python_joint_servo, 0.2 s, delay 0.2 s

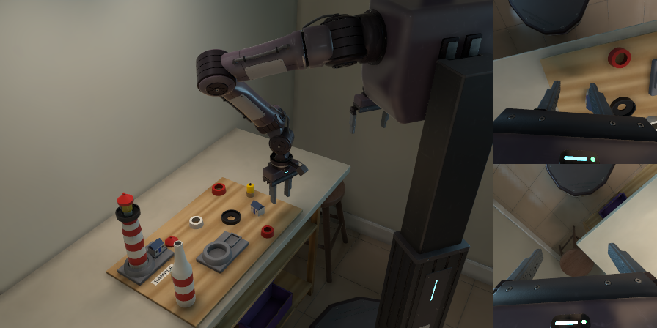R joints -6 4 -29 112 3 -105 26, 369 -70 214, 0 0 -100, 0 100 0, 110. L joints 57 68 -117 111 -38 -30 143, 252 294 89, -1 0 -100, -34 94 0, 47. Torso joints 929. Base. Camera -857 731 1021, 79 -23 -56, -30 -95 -2
right.servo_j([-0.105, 0.076, -0.499, 1.961, 0.060, -1.833, 0.447])
right.gripper.move(0.110)
left.servo_j([1.003, 1.178, -2.041, 1.946, -0.655, -0.518, 2.489])
left.gripper.move(0.047)
torso.move(0.929)
base.move(0.000, 0.000, 0.000)

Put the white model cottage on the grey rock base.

right.servo_j([-0.108, 0.076, -0.497, 1.956, 0.060, -1.826, 0.444])
left.servo_j([1.038, 1.222, -2.039, 1.806, -0.640, -0.367, 2.385])
torso.move(0.931)
